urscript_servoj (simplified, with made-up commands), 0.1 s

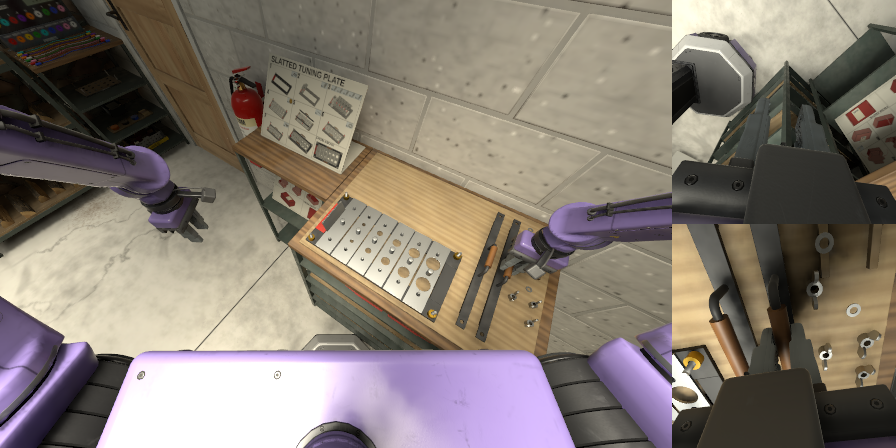R joints 159 32 -32 122 -25 -30 30, 340 -470 58, 0 -1 -100, -57 -82 0, 16. L joints 159 13 -14 122 -1 -41 90, 409 354 131, -1 0 -100, 100 -4 -1, 28. Torso joints 789. Base. Head 0 58. Camera 119 0 630, 53 0 -85, 0 -100 0
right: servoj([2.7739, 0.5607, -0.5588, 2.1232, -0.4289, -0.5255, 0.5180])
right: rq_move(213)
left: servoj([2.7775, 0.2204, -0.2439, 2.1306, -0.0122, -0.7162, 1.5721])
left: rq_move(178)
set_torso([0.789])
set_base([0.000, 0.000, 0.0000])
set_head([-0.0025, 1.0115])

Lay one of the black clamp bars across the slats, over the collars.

right: servoj([2.8044, 0.5442, -0.5666, 2.1346, -0.4159, -0.5482, 0.5206])
right: rq_move(255)
left: servoj([2.7789, 0.2220, -0.2459, 2.1319, -0.0133, -0.7153, 1.5703])
set_base([0.000, 0.000, -0.0001])
